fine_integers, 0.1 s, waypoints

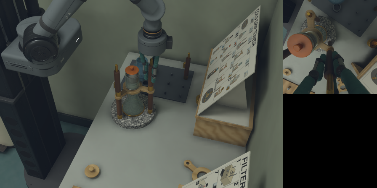R 481 61 992, 0 0 -100, 24 97 0, 21. Camera 726 -842 1852, -21 67 -72, 95 30 0
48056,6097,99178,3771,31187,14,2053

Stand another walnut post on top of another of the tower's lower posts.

48057,6092,99004,3769,31147,39,1298
